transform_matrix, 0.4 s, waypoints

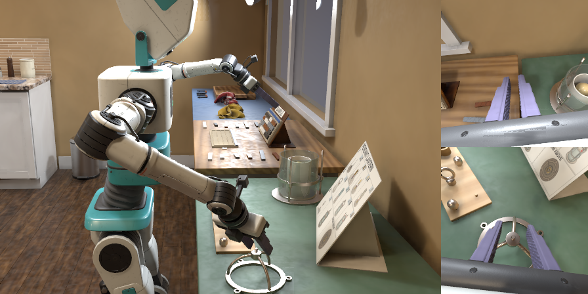R 378 -381 90, 43 51 -74, 77 -64 0, 48. L 562 421 321, 76 6 -65, 7 -100 -1, 16. Base. Camera 182 -1510 682, 8 96 -27, 100 -8 1
right matrix: 0.478 0.766 0.430 0.378 0.569 -0.643 0.512 -0.381 0.669 0.000 -0.744 0.090; gripper: 0.048
left matrix: 0.645 0.069 0.761 0.562 0.039 -0.998 0.058 0.421 0.763 -0.008 -0.647 0.321; gripper: 0.016
base: 0.000 0.000 0.000

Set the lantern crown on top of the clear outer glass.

right matrix: 0.479 0.765 0.430 0.378 0.569 -0.644 0.511 -0.381 0.668 0.000 -0.744 0.073
